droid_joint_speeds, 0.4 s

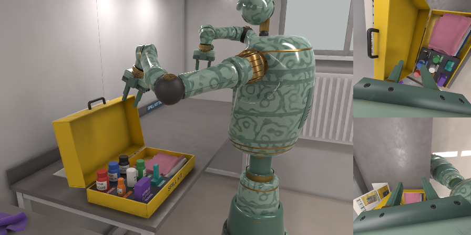R joints 119 55 -102 122 -111 108 -69, 380 -230 408, 10 0 -100, -98 -19 -10, 49. L joints 74 60 -60 114 104 -110 -4, 489 303 364, 42 0 -91, -91 -3 -42, 45. Torso joints 474. Base. Camera -210 1314 667, 42 -86 -30, -90 -43 -1

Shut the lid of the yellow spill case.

[-0.09, -0.01, 0.04, -0.04, -0.04, 0.01, -0.02, 0.56, -0.23, -0.01, -0.02, -0.03, -0.27, 0.22, -0.11, 0.59, 0.082, 0.000, 0.000, 0.000]
